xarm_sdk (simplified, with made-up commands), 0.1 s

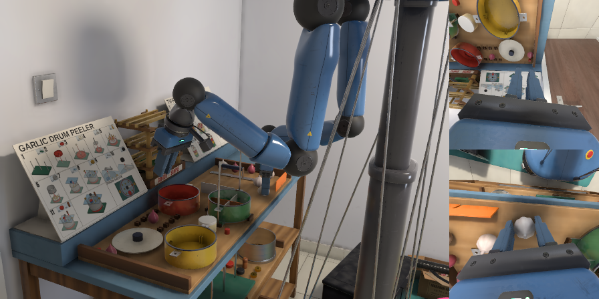R 343 -269 819, 0 0 -100, -27 96 0, 44. L 409 367 1095, 39 -8 -92, 20 98 0, 14. Base. Camera -168 1253 1480, 40 -87 -30, -91 -42 3
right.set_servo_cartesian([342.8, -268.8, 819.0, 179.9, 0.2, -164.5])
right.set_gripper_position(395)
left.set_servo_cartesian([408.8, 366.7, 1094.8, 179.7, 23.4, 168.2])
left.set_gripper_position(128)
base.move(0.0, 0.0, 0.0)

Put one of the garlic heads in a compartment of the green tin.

right.set_servo_cartesian([342.2, -266.6, 838.1, 179.9, 0.2, -164.0])
right.set_gripper_position(305)
left.set_servo_cartesian([408.8, 366.4, 1094.6, 179.7, 23.4, 168.2])
base.move(-0.1, 0.2, 0.0)
